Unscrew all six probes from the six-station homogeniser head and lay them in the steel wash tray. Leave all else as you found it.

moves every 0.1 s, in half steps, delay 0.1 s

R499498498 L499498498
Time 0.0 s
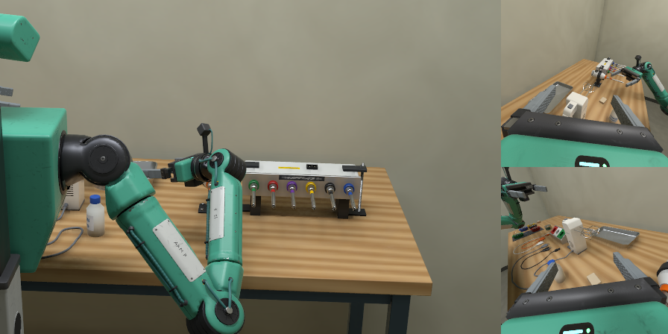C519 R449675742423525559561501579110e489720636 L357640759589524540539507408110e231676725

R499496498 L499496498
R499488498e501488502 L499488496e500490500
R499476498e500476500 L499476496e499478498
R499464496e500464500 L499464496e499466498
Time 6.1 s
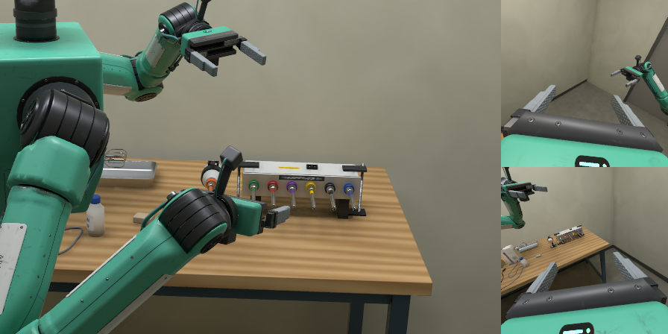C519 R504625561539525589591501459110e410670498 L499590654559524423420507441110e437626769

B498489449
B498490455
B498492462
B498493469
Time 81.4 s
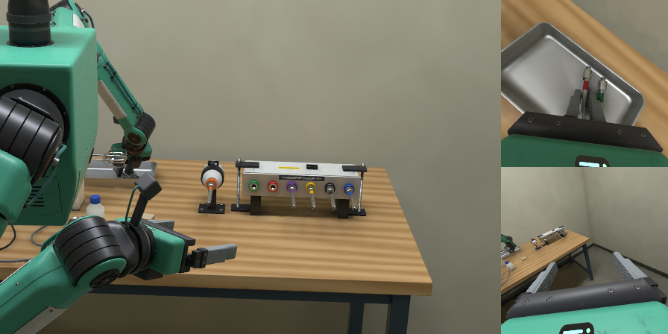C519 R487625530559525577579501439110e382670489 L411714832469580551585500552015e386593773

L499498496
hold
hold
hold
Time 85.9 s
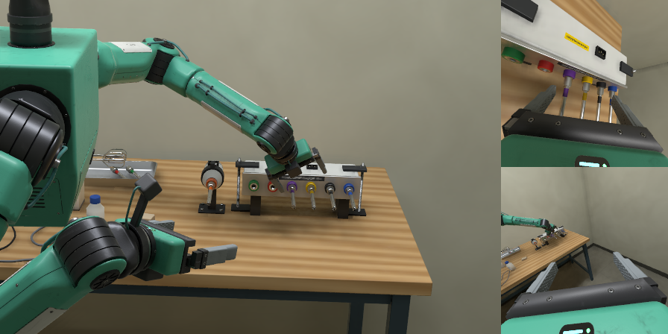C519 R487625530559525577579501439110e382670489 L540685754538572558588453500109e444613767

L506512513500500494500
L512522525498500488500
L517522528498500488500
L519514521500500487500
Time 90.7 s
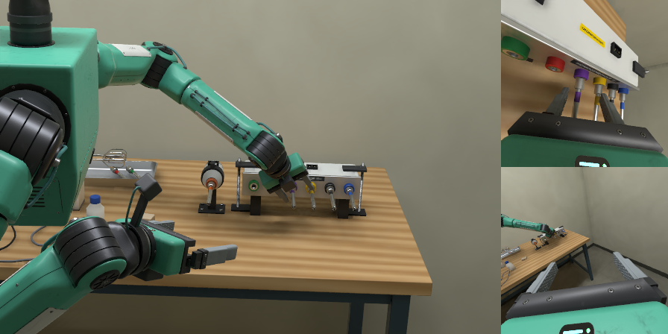C519 R487625530559525577579501439110e381670490 L537695755540572557587451500051e442616767

L481498481500500540472
L490496482500500540500
L495496483500500540500
L502496487502500539500e556498472
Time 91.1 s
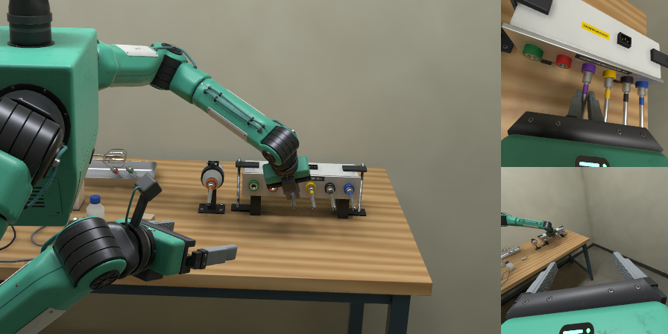C519 R487625530559525577579501439110e381670490 L534695750515581557598482500013e451616763

L508500491501500537500
L507518496501500523500
L507538496
L506550498
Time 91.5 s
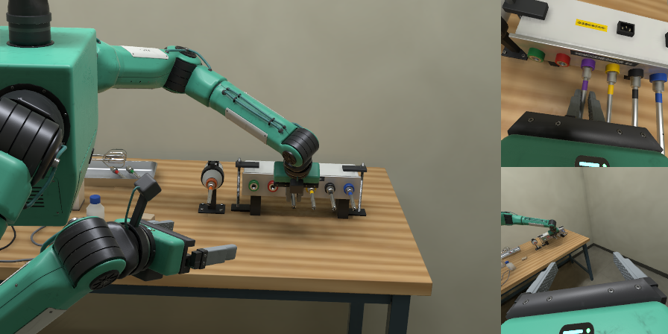C519 R487625530559525577579501439110e381670490 L534699749500582558600500500015e459618759

L504550499499500498500
L494534500
L483512499
L484480501
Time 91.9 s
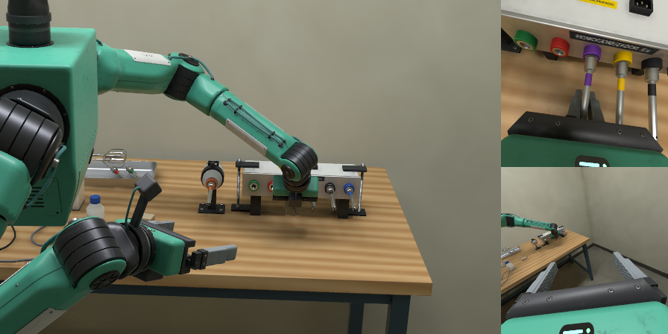C519 R487625530559525577579501439110e382670489 L533706749500582557600500499013e459621758

L488456502
L491444499
L491446499
L493464498
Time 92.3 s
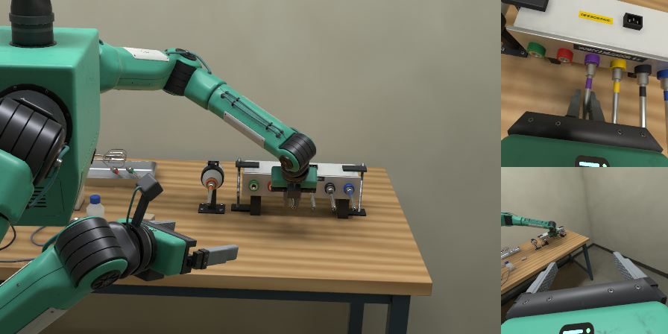C519 R487625530559525577579501439110e381670490 L533697749501582557600500499015e457617760

L494482500
hold
hold
L504496501
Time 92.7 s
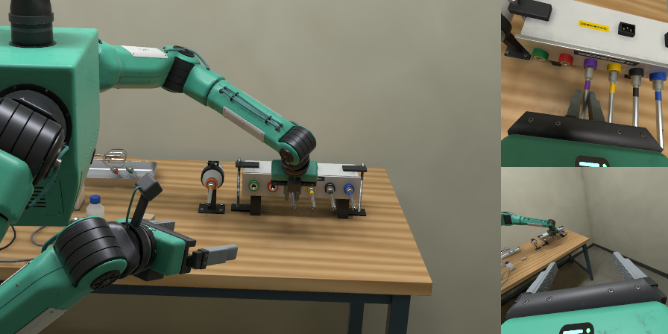C519 R487625530559525577579501439110e381670490 L533695749501582557600499499015e456616761

L515498501
L515512500
L508532498e515508489
L506544498
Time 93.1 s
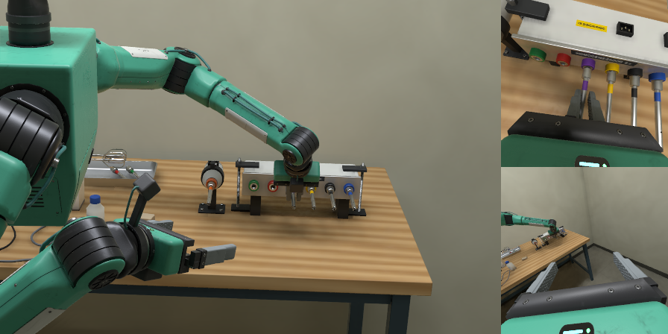C519 R486625530559525577579501439110e381670490 L534696749500582557600500500014e458617759

L504544499
L494530500
L484510501
L482484502
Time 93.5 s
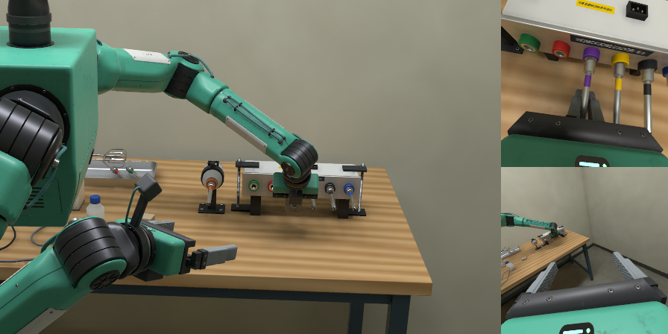C519 R487625530559525577579501439110e382670489 L533703749500582557600500500013e459619758

L487464498
L491452499
L495452497
L506466498
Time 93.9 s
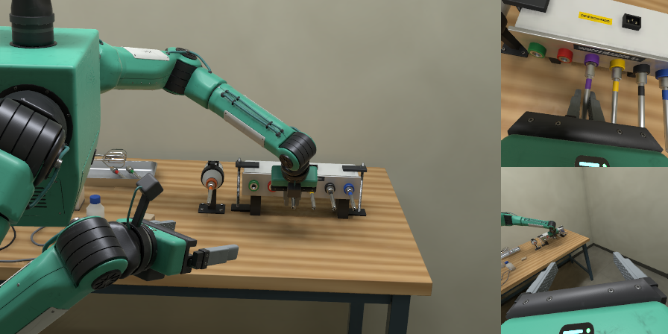C519 R487625530559525577579501439110e381670490 L533696748501582557600499499014e457617760

L515486500
L516512499
L510534499
L506544498
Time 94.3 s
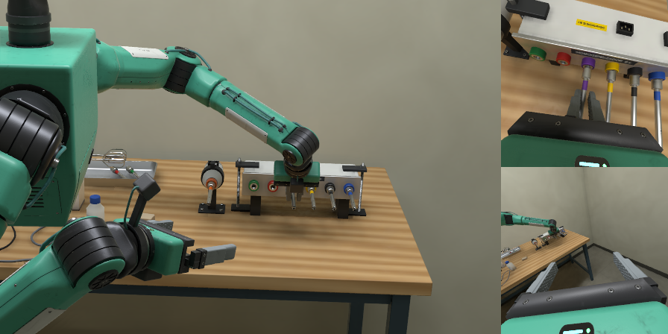C519 R486625530559525577579501439110e382670489 L534697748500582557600500500015e459618759

L504544499
L494528500
L483508499
L481482500
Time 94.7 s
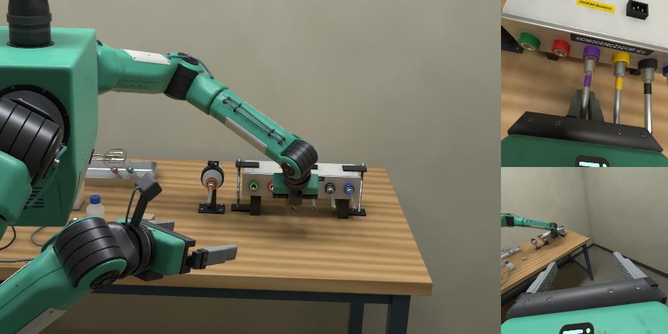C519 R487625530559525577579501439110e382670489 L533703748501582557600500499013e459620758

L487464500e494482508
L491454499e496478508
L491454499e494478508
L491468499
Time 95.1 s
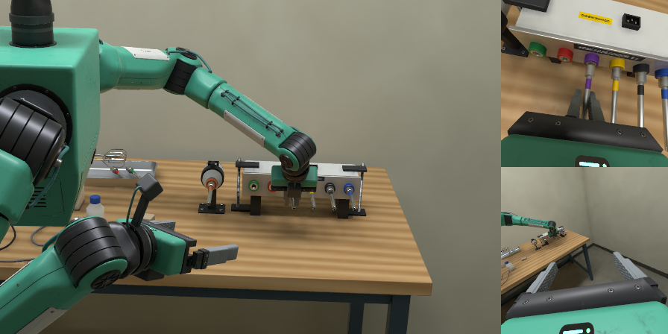C519 R487625530559525577579501439110e381670490 L533696748501582557600499499015e457616760

hold
hold
L492496501
hold
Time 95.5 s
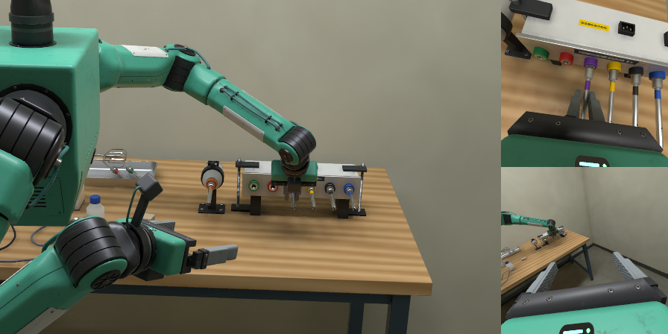C519 R487625530559525577579501439110e381670490 L533695748501582557600499499015e457616761

hold
L504496501
L515500501
L515510500
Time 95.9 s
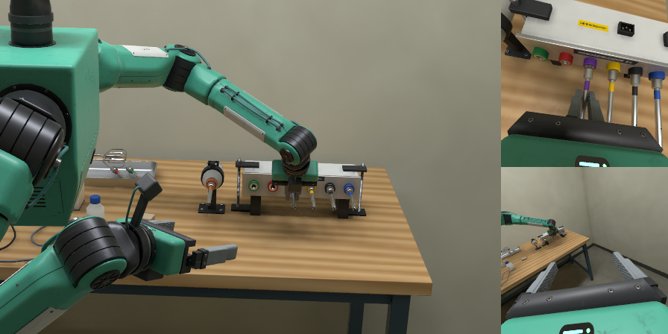C519 R487625530559525577579501439110e381670490 L534695748501582557600499500013e458616760

L508524498
L506532498
L504532499
L492522500
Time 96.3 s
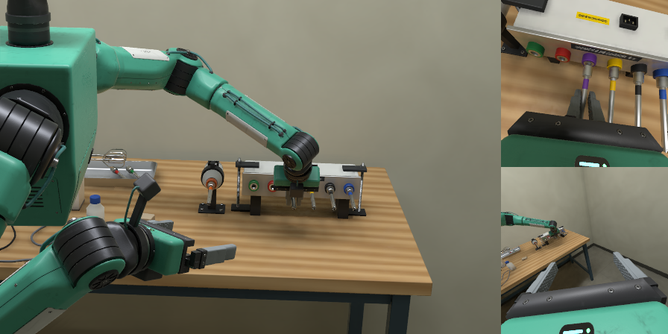C519 R487625530559525577579501439110e382670490 L534700748500582557600500500015e459618758

L483506499499500498495
L483488499
L487474500
L489464499
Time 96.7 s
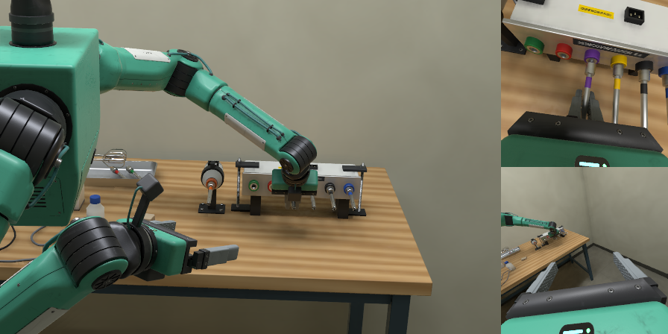C519 R488625530559525577579501439110e381670490 L533699748501582557600499499012e458618760

L491464499
L496474499
L502488499
L503496501501500502489
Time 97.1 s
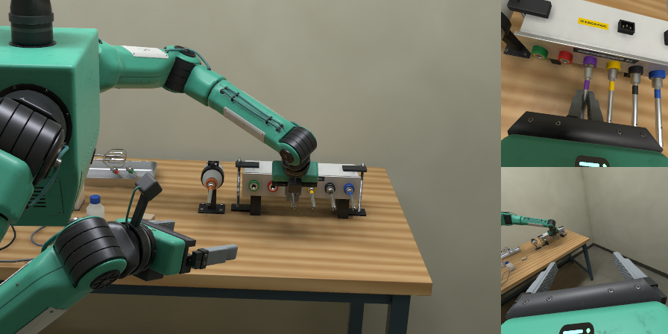C519 R487625530559525577579501439110e381670490 L533695748501582557600499500010e457616760

hold
L498498501
hold
L498498501501500491500
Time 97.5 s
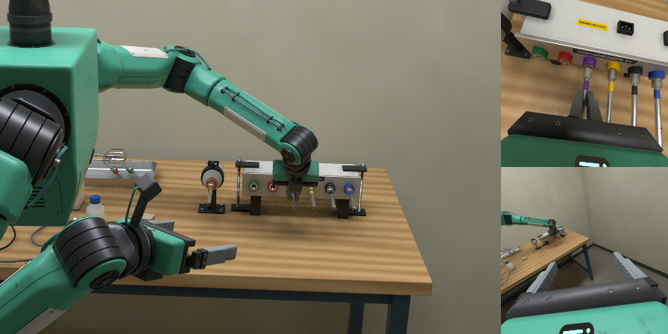C519 R487625530559525577579501439110e381670490 L533695748500582557600500500009e457616760

L500498500500500475500
L500498500501500462500
L500498500500500460500
L500496500500498460500
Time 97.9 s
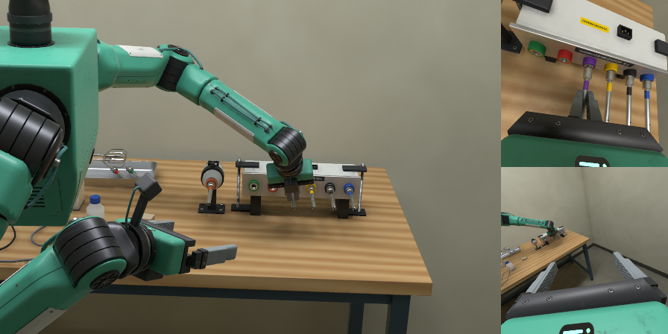C519 R487625530559525577579501439110e381670490 L533695748516580557598481499009e453616762

L500496500500498460500
L499496498498500461500
L499496498498500461500e472500511
L499496498500498460500
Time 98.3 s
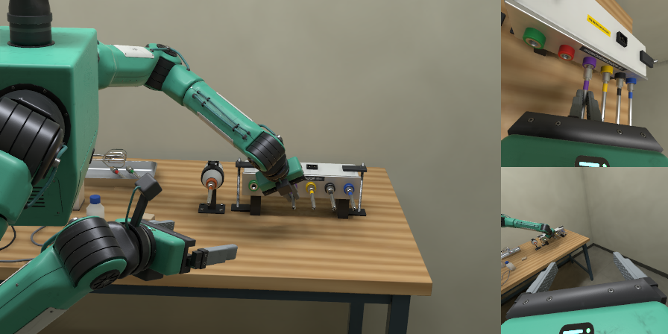C519 R487625530559525577579501439110e381670490 L534695748541571557587450499009e443617767

L499496498500498460500
L499496496500498460500
L501496496498498461500
L499496496499498469500
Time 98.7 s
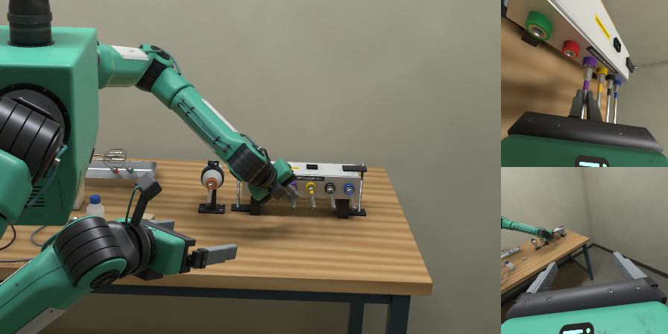C519 R487625530559525577579501439110e381670490 L534695747560556557568427499009e438619768

hold
hold
L498496494498500501500
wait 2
L497498499500500500500
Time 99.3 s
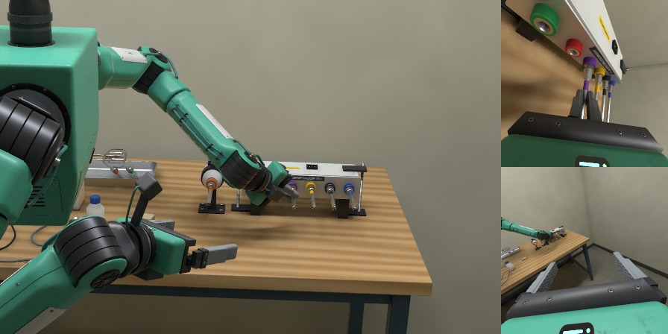C519 R487625530559525577579501439110e381670490 L534695747564552557563423499009e437620768

hold
hold
hold
L499496498500500500510
L499496496499500503508
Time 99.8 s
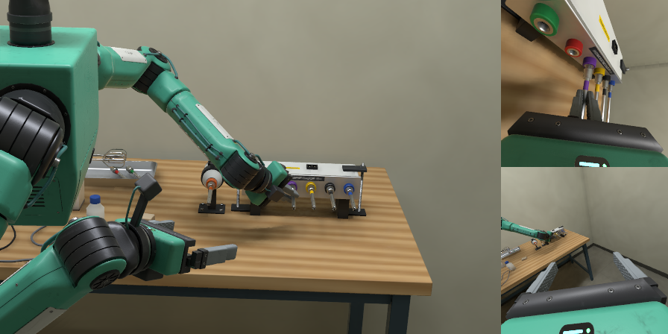C519 R487625530559525577579501439110e381670490 L534694747564552557563423499017e437620768

L499498498499500517500
L498500501500500532500
L498500501499500538500
L496498499500500540500
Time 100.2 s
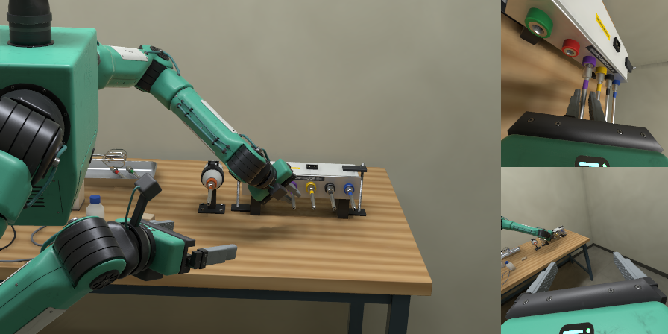C519 R487625530559525577579501439110e381670490 L534695747553563557576436500017e440618768

L496498499501500542500
L496498499501500542500
L497500499500500540500
L497500499500500540500
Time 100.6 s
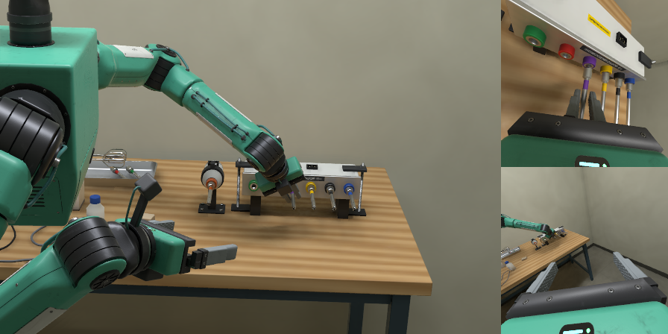C519 R487625530559525577579501439110e381670490 L534695747532576557592461500017e446617766

L497498499500500540500
L496498501500500540500
L496498499500500540500e545496477
L497498499501500537496
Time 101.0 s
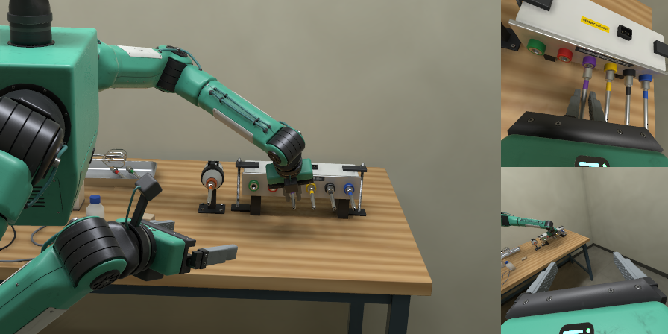C519 R487625530559525577579501439110e381670490 L534695747512581557599486500017e452617763

L504496499501500523500
L509500501501500508500
L509506501
L507512502
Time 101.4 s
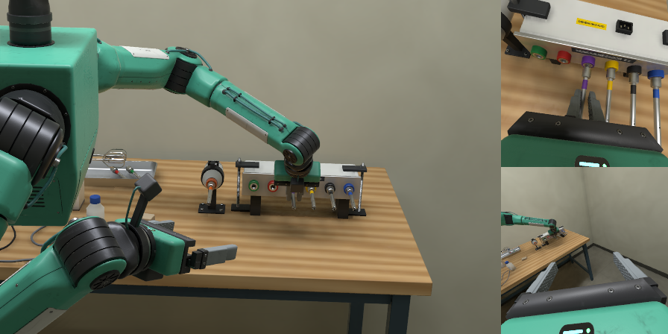C519 R487625530559525577579501439110e381670490 L534695747500582557600500500015e458617759

L506520500
L504522501
L494514500
L483504499499500498494
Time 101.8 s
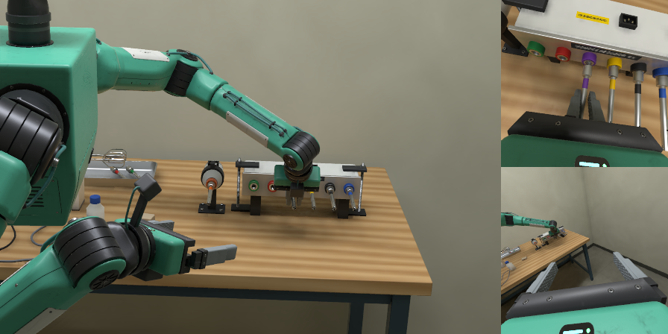C519 R487625530559525577579501439110e382670490 L534698747500582557600500500013e459619759

L483492499
L490482501
L490476501
L490476501
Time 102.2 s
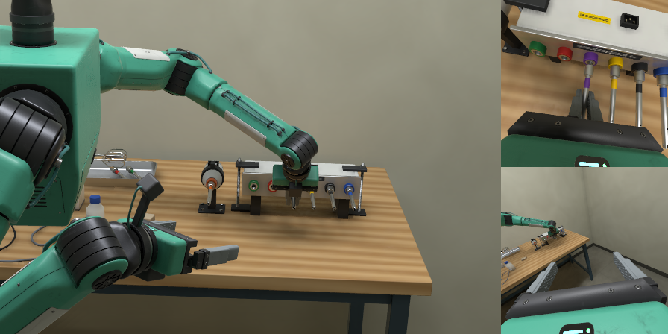C519 R487625530559525577579501439110e381670490 L533696747500582557600500500011e457617760

L500484500501500497497
L509494501502500499505
L506496500502498499490
hold
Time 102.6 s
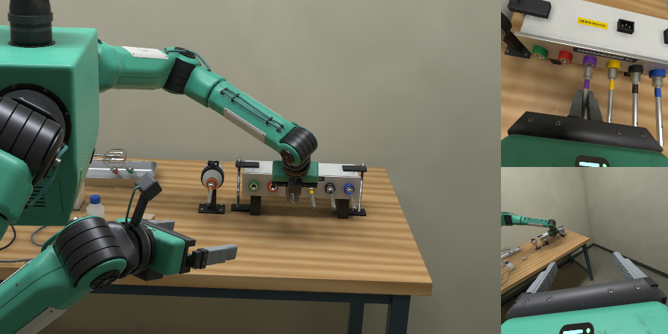C519 R487625530559525577579501439110e381670490 L533695747500582557600500499010e457617760

hold
hold
L498496501501500491500
L500496500500500475500
L500494500499500463500
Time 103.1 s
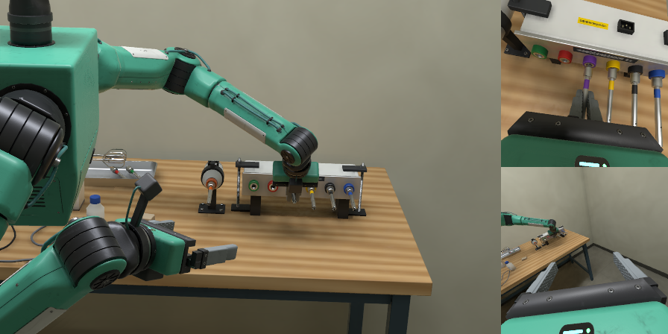C519 R487625530559525577579501439110e381670490 L533695747502582557600498500009e457617760

L500494500500500460500
L500494500500498460500
L500496500500498460500e467494517
L499496498500498460500
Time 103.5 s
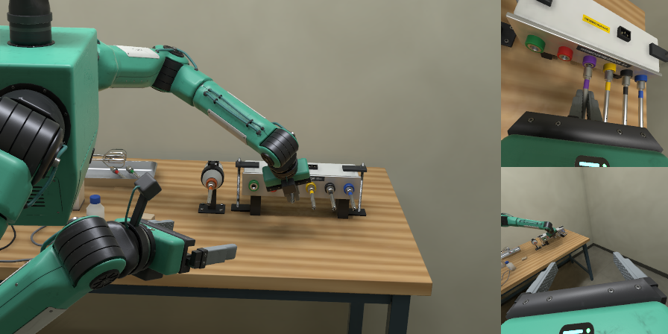C519 R487625530559525577579501439110e381670490 L534695747525578557595470500009e448617764

L499496498500498460500
L499494498500500460500
L499494496500500460500
L499494496500500460500
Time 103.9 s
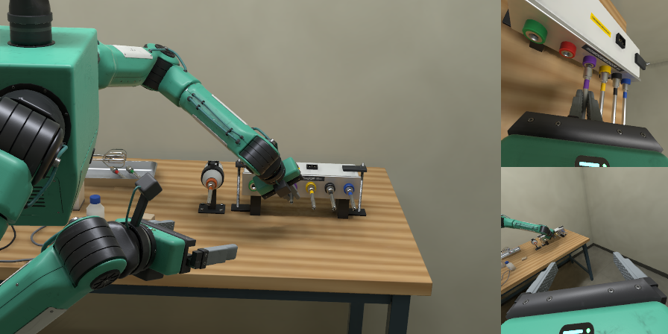C519 R487625530559525577579501439110e381670490 L534695747549566557581441500009e441618767

L499494496500498460500
L498494494499500469500
L496496495500500485500
hold
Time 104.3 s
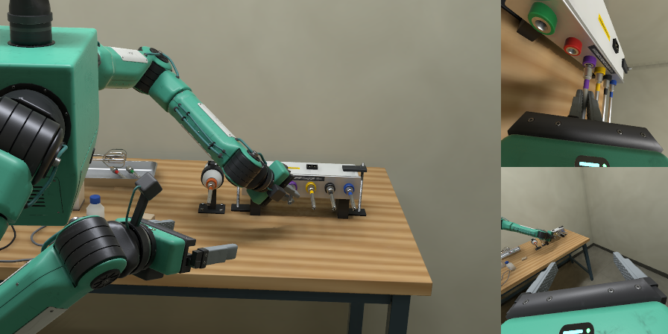C519 R487625530559525577579501439110e381670490 L534695747563553557565424500009e438620768

hold
L498496494500500487500
L498496494500500473500
L498496494500500466500
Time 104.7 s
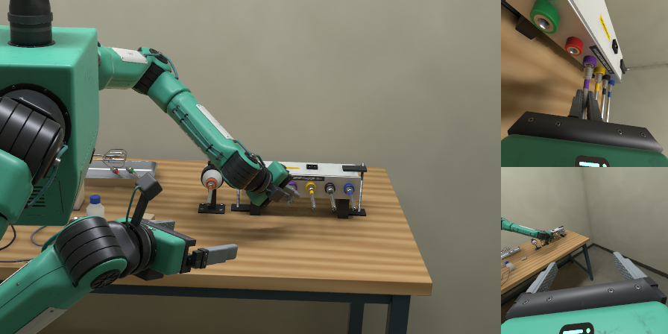C519 R487625530559525577579501439110e381670490 L535694747567548557558419500009e437622768

L498496494500500466500
L498496492500500468500
L498496492501500470500
L497498497500498481500e507508496
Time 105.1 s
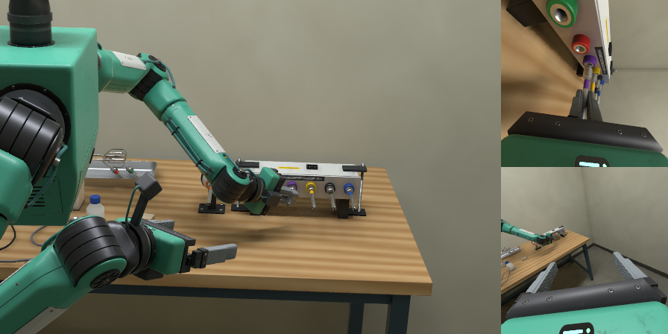C519 R487625530559525577579501439110e381670490 L535694746576531557537407500009e436626767

hold
L500498500500500500500
hold
L497496499
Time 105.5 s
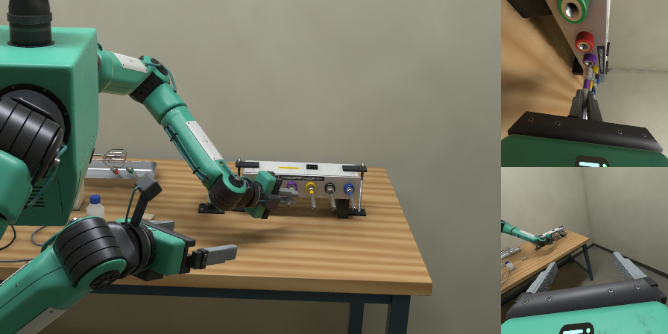C519 R487625530559525577579501439110e381670490 L535694746578526557532405500009e437626767

L495492491501500504500
L495486485501498508500
L496478487500498515500
L496472495500498521500
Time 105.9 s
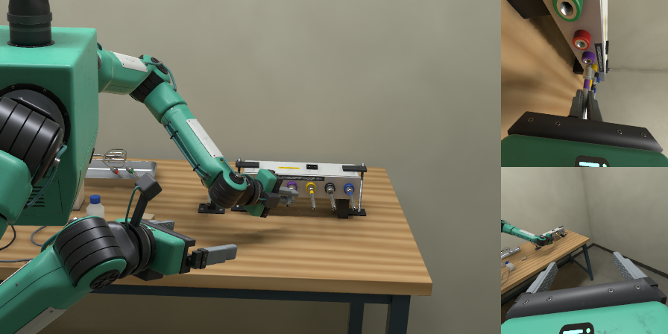C519 R487625530559525577579501439110e381670490 L534692744575531558538407501009e437624767

L494466500501496529500
L492464501500496534500
L490462501501496537500
L489460499501496537500
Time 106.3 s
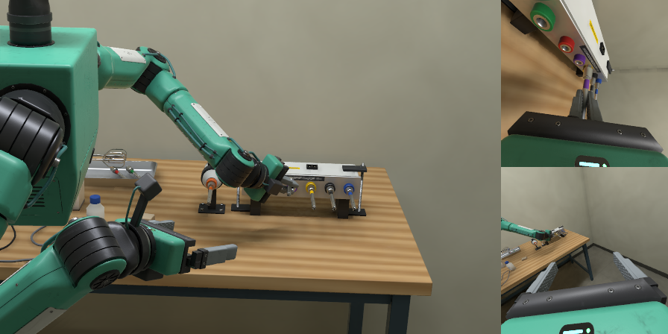C519 R487625530559525577579501439110e381670490 L533686744566545560555417502009e437620768

L489458499501494537500
L489458499499494538500
L486458502500494540500
L481458506502494539500
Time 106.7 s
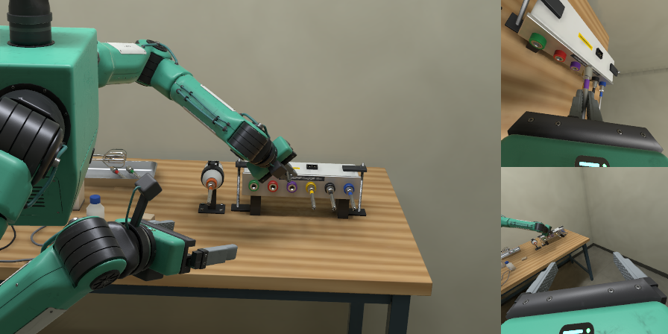C519 R487625530559525577579501439110e381670490 L531677744546563562578438504009e439614769

L471460513501494537500
L457462524499492538500
L435470541500490532500
L417480556500490525500
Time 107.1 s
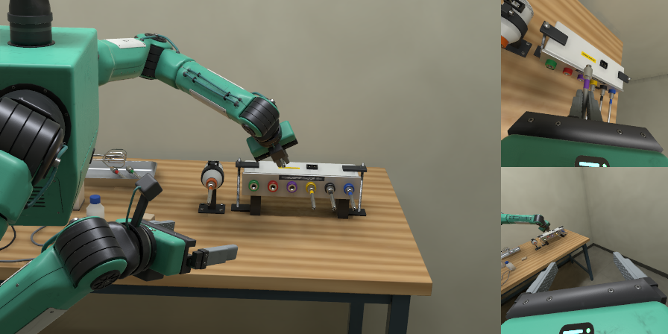C519 R487625530559525577579501439110e381670490 L524670748527572564591459508009e439611769

L405492566500490519500
L404498568498490513500
L404502568499490509500
L406502568499490509500
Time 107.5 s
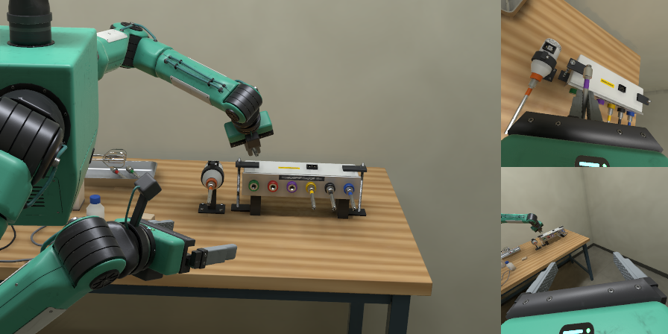C519 R487625530559525577579501439110e381670490 L505669761513576564594470515009e424605774

L406502568499490511500
L406502568499490511500
L404502566499490509500
L404502566499490509500e415468496
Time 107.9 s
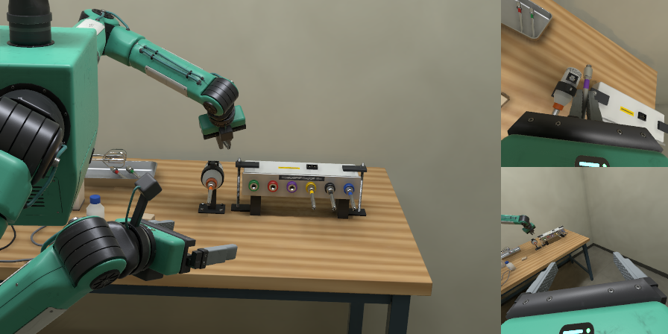C519 R487625530559525577579501439110e382670490 L483670777502577564595478523009e401596775

L404500566499490509500
L405500566499490509500
L405502566499490511500
L405502566499492511500
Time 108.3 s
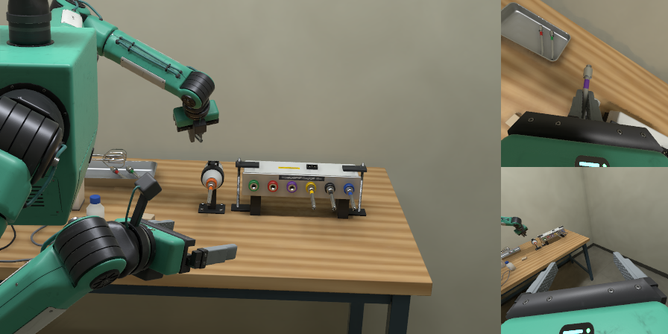C519 R487625530559525577579501439110e382670490 L465671790494578563594484530009e388591773

L406500568499492509500e436472478
L404500566499490509500e438476478
L404500566499490509500
L405502566499490509500
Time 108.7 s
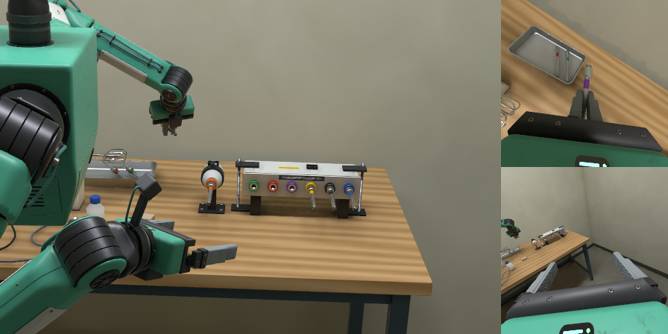C519 R487625530559525577579501439110e381670490 L443672806483578561593492537009e371583768

L407508565499490509500
L409516564499490509500e470486484
L412530561498490507500
L417544556497490505500
